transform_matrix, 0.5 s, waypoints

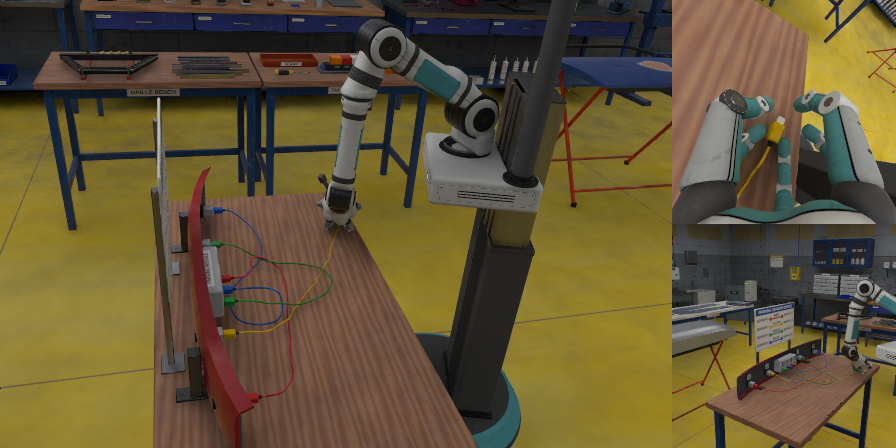R 402 -23 33, 3 -77 -64, -96 16 -24, 50, tips 0 -33 147, 31 -10 147, 19 26 146, -19 27 146, -31 -10 147. Base. Camera 345 1569 910, 3 -87 -50, -99 -8 7
matrix: -0.285 -0.958 0.029 0.402 -0.623 0.162 -0.765 -0.023 0.729 -0.236 -0.643 0.033; gripper: 0.050; thumb: 0.000 -0.033 0.147; index: 0.031 -0.010 0.147; middle: 0.019 0.026 0.146; ring: -0.019 0.027 0.146; little: -0.031 -0.010 0.147
base: 0.000 0.000 0.000

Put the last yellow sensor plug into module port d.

matrix: -0.285 -0.958 0.031 0.402 -0.624 0.161 -0.764 -0.019 0.727 -0.237 -0.644 0.028; gripper: 0.023; thumb: 0.000 -0.021 0.143; index: 0.016 -0.005 0.141; middle: 0.011 0.015 0.142; ring: -0.010 0.014 0.141; little: -0.015 -0.005 0.141
